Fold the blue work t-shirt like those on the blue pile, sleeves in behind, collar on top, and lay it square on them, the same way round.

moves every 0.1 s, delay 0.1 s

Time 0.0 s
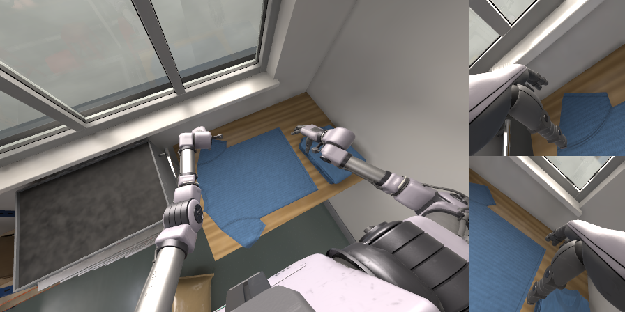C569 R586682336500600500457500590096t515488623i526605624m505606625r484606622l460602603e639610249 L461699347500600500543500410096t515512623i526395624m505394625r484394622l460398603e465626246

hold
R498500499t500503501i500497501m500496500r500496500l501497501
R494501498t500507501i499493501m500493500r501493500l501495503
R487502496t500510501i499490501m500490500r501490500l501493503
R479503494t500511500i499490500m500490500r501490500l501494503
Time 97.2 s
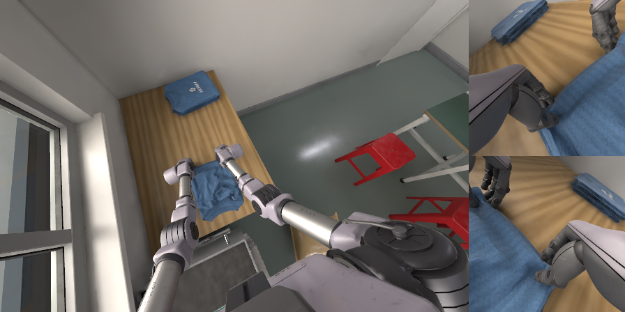C568 R480732331495598482435510575015t515520625i521550626m505550626r489548622l471553609e530642260 L439732315515599492513490401018t516480625i521447626m505447626r489451622l471450609e460639233

Rt504541483i498479490m500489494 L501504495t500487498i499506498m500503498
R503504497 Lt501471493i499513495m500506496
Rt503538483i498478489m500488494 L501505495t503459485i498520490m500510494
Rt504540483i498478489m500487494 Lt504457482i498522489m500511494
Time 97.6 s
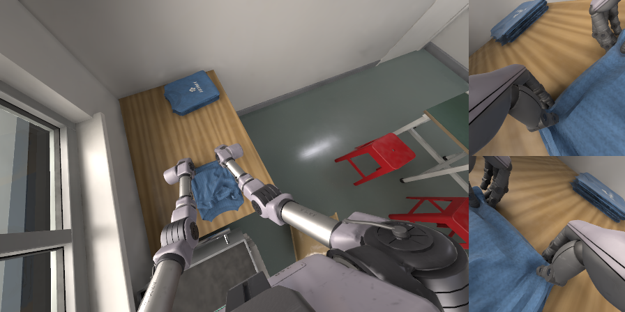C568 R480732331495598482435511575006t516528624i521549625m505549625r489548622l472549609e530642260 L439732315515598492513490401011t516476625i521451625m505450625r489452622l472451609e460639233

L501504496
R503504497t504541482 Li498522489m500511495
L501504495t504460482m500512494
Lm500513494
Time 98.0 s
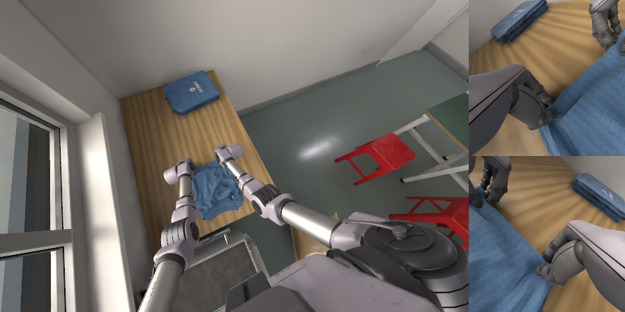C568 R480732331495598482435510575006t516528624i521549625m505549626r489548622l472549609e530642260 L439732314515598492513490401005t516472624i521452625m505451625r489452622l472451609e461639232

R503504496 L501504495t504459482
hold
L501504494t504459482
R504504496t504541482
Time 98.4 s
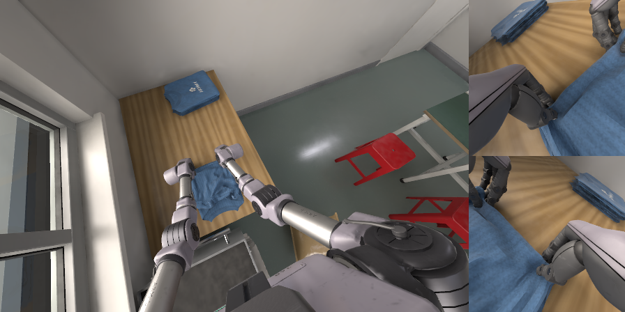C568 R480732331495598482435510575006t516528624i521549625m505549626r489549622l472549609e531643259 L439732314515599492513490401005t516472624i520452625m505452626r489452622l472451609e461639232

Lt504459481
hold
L501505494
hold
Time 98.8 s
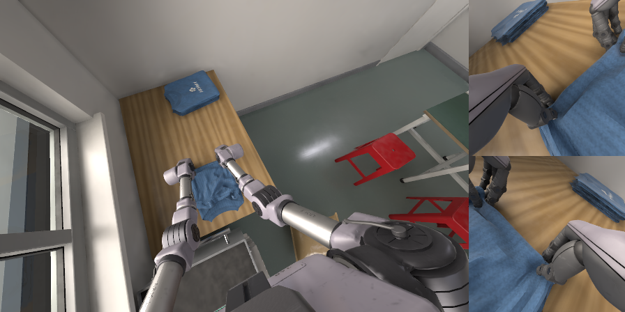C568 R480732330495598482435510575006t516529625i521549625m505549626r489549622l472549609e531643259 L439732314515599492513490401005t516471624i520452625m505452626r489452622l472451609e461640231

R504505496 L501504494
L501504494
L501505494
hold
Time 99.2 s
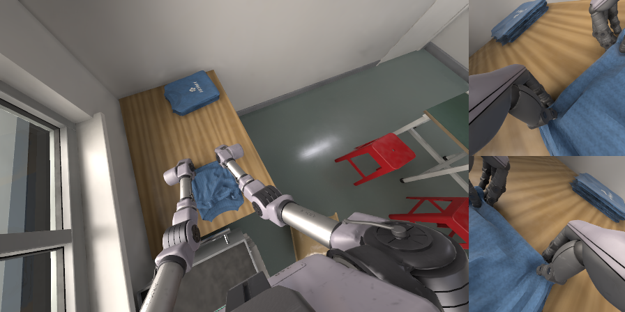C568 R480732330495598482435510575006t516529625i521549625m505549626r489549622l472549609e531643259 L439732314515599492513490401005t516471624i520452625m505452626r489452622l472451609e462640230

hold
hold
hold
L501505494
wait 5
R502502498 L501502497
R500498500499500500500 L500499499499501499500
R500496500498499501500 L500497500
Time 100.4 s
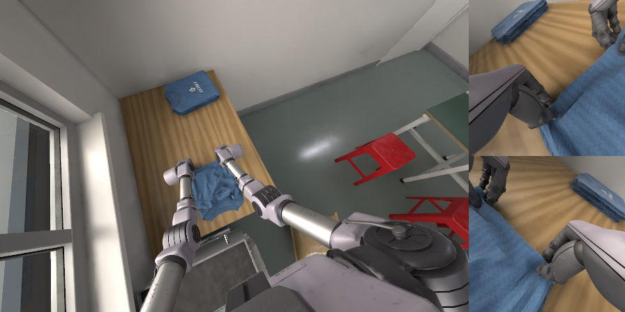C568 R480732330495598482435511575006t516529625i521549625m505549627r489549622l472549609e531643259 L439731314515598492513490401004t516471624i521452625m505451626r489452622l472451609e462640231

R500494501498499501500 L499495500499500499500
R501492501498500501500 L499493500499500498500
R500489502497500502500 L498491501499501497500
R500488502495500502500 L498490501499501496500
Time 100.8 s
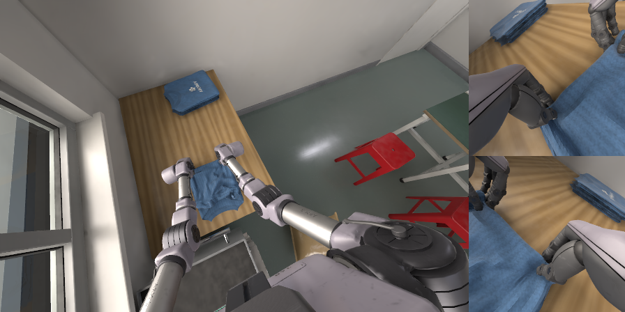C569 R480728330493597478434512574005t516529625i521549625m505549627r489549622l472549609e531643259 L439729314518598490512488401004t516471624i521452625m505451626r489451622l472451609e461640231

R500486503495500503500 L498488501498500496500
R500483503496499503500t504541481 L498485501498500496500
R500481502497499502500 L498483501499501496500
R499478502497500502500 L498482501500501496500
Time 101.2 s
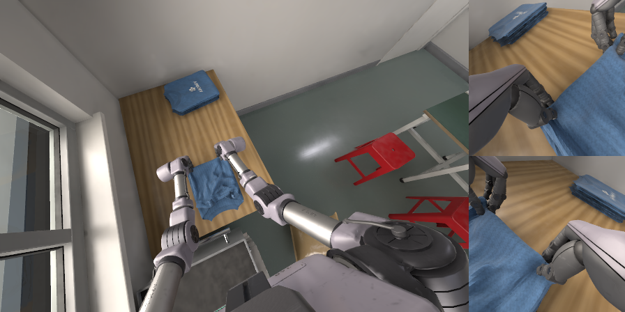C569 R479722331490596472433514573005t516529625i521549625m505549627r489549622l472549609e532643260 L439723314524596488510486402004t516471624i520452625m505452626r489452622l472451609e460640230

R499476502497500503500 L497481502500501497500
R499474503497500503500 L497479502500501497500
R498473505497500503500 L498477503500501497500
R497472505497500503500 L497476503500500496500
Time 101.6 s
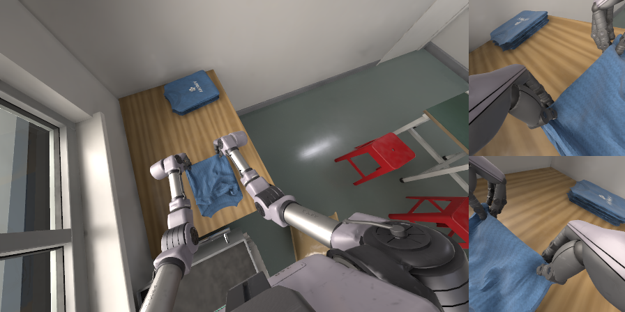C569 R479711332486594469433514573005t516529625i521549625m505549627r489549622l472549609e533644258 L438714315528595488508485401004t516471624i520452625m505452626r489452622l472451609e460641229

R497471505498499503500 L497476504500500496500
R497471505 L496476504500501497500
R496472505501500501500 L497476504501501497500
R495471505502500501500 L497476503
